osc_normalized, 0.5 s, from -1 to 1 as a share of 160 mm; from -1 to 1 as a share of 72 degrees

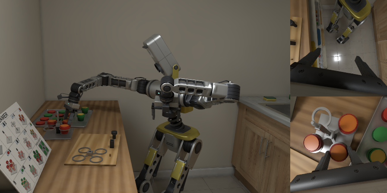R 535 -399 72, 33 -4 -94, -12 -99 0, 54. L 329 199 205, -35 -24 -91, -58 82 0, 110. Base. Camera 1274 923 607, -71 -66 -24, -68 73 4

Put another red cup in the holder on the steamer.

[0.002, 0.000, -0.006, 0.000, 0.006, 0.000, -0.26, 0.000, 0.000, 0.000, 0.000, 0.000, 0.000, -1.00, 0.000, 0.000, 0.000]
